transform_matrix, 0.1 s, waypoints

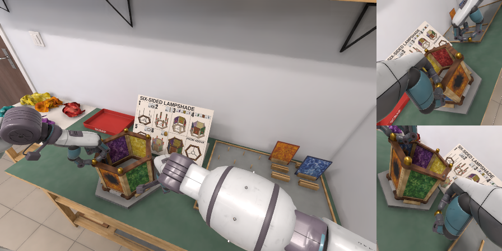R 481 -174 141, 5 3 -100, 91 40 6, 5, tips 24 37 134, 27 69 136, 9 56 78. L 497 95 191, 3 -4 -100, -69 72 -5, 4, tips 24 -39 133, 27 -71 135, 9 -56 78. Base. Camera 105 -287 723, 78 7 -62, 12 -99 5
right matrix: -0.403 0.914 0.052 0.481 0.915 0.402 0.031 -0.174 0.008 0.060 -0.998 0.141; gripper: 0.005; thumb: 0.024 0.037 0.134; index: 0.027 0.069 0.136; middle: 0.009 0.056 0.078
left matrix: -0.723 -0.690 0.034 0.497 -0.691 0.722 -0.035 0.095 0.000 -0.049 -0.999 0.191; gripper: 0.004; thumb: 0.024 -0.039 0.133; index: 0.027 -0.071 0.135; middle: 0.009 -0.056 0.078
base: 0.000 0.000 0.000

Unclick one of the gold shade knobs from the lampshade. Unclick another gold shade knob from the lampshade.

right matrix: -0.411 0.910 0.062 0.481 0.912 0.410 0.028 -0.174 0.000 0.068 -0.998 0.091; gripper: 0.000; thumb: 0.025 0.045 0.130; index: 0.029 0.059 0.130
left matrix: -0.718 -0.696 0.033 0.497 -0.696 0.717 -0.028 0.095 -0.004 -0.043 -0.999 0.191; gripper: 0.000; thumb: 0.025 -0.052 0.127; index: 0.029 -0.058 0.129
